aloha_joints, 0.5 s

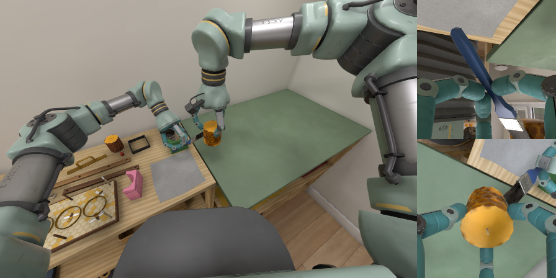R joints 120 18 -103 98 -94 100 -155, 457 -39 251, 0 0 -100, 94 33 0, 56, tips 0 -33 146, 29 18 146, -35 20 146. L joints 85 27 -86 72 -87 113 -9, 476 70 138, -53 -47 -70, 84 -40 -37, 7, tips 0 15 131, 6 -7 131, -6 -8 130. Torso joints 331. Base. Head -4 45. Camera 108 -5 547, 70 -5 -71, -6 -100 0
[1.489, 0.470, -1.507, 1.256, -1.512, 1.977, -0.155, 0.05, 0.000, 0.015, 0.131, 0.006, -0.007, 0.131, -0.006, -0.008, 0.130, 2.093, 0.316, -1.798, 1.711, -1.633, 1.750, -2.705, 0.40, 0.000, -0.033, 0.146, 0.029, 0.018, 0.146, -0.035, 0.020, 0.146, 0.331, 0.000, 0.000, 0.000, -0.065, 0.786]

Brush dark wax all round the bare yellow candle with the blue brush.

[1.478, 0.494, -1.525, 1.246, -1.518, 1.982, -0.199, 0.00, 0.000, 0.006, 0.126, -0.002, 0.001, 0.122, 0.001, 0.001, 0.122, 2.091, 0.316, -1.792, 1.710, -1.638, 1.760, -2.358, 0.29, 0.001, -0.018, 0.142, 0.008, 0.006, 0.137, -0.014, 0.010, 0.139, 0.331, 0.000, 0.000, -0.001, -0.064, 0.786]
